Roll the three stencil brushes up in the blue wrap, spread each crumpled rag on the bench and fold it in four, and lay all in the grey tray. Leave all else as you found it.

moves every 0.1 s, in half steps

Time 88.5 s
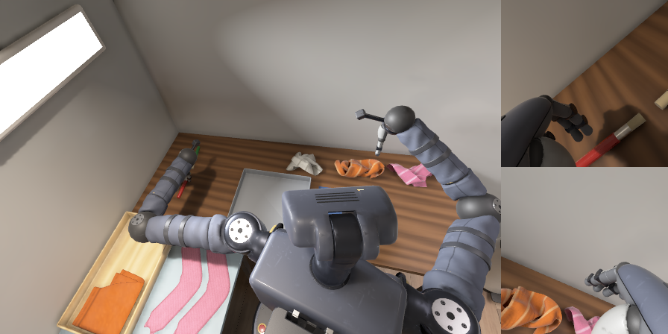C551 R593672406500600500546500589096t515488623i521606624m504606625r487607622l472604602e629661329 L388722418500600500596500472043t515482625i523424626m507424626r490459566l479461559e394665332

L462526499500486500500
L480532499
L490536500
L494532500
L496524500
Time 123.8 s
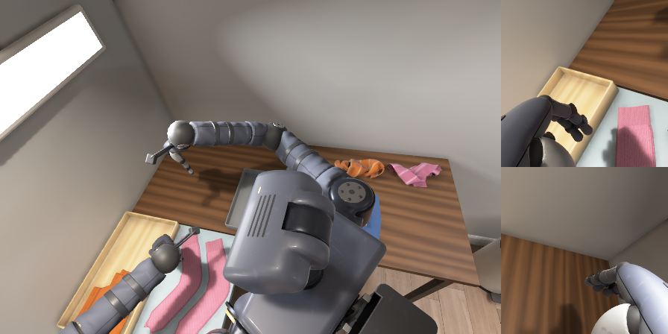C551 R413658386500600500427500569096t515488623i521606624m504606625r487607622l472604602e499647399 L406701322500600500573500431045t515483624i523424626m507424626r490459566l479461560e383633239

L502500502 B500500533
R502500502 B500500525
B500500518
R504500502 L500500502 B500500510
B497500503
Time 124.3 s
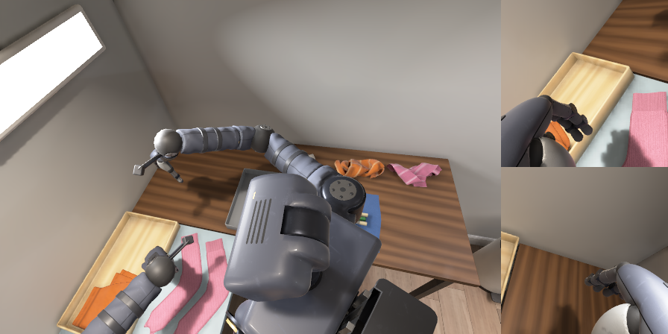C551 R406658379500600500423500563096t515488623i521606624m504606625r487607622l472604602e489647398 L403701314500600500577500437045t515483624i523424626m507424626r490459566l479461560e387633228

L502498502 B487500499
R502498500 B473500499
L506496496 B459500499
B449500500
B442500500
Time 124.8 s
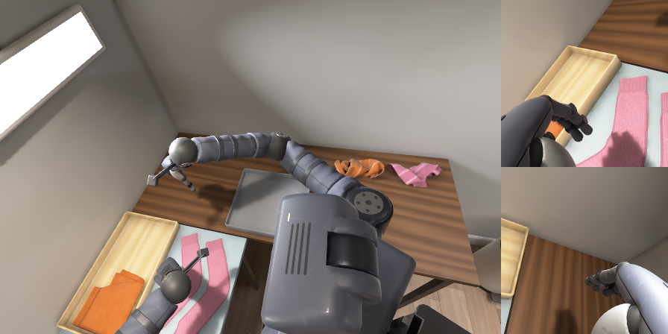C551 R421658367500600500423500564096t515488623i521606624m504606625r487607622l472604602e501647388 L418701303500600500577500437045t515483624i523424626m507424626r490459566l479461560e399633218

L502498498 B440500500
B442500499
B448500499
B458500500
B471500500
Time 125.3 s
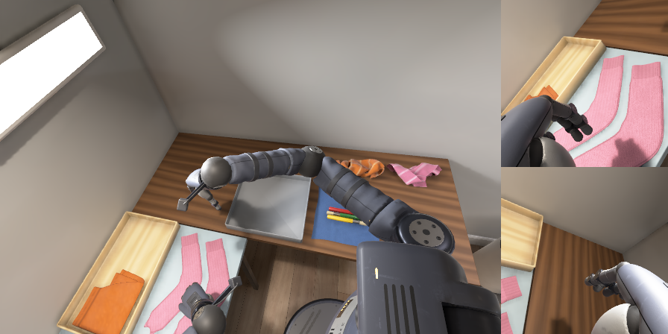C551 R443658349500600500423500564096t515488623i521606624m504606625r487607622l472604602e524647369 L439701285499600501577501436045t515483624i523424626m507424626r490459566l479461560e421633200

B486500500
B497500496
B502500489
B501500479
R504498500 B500500470
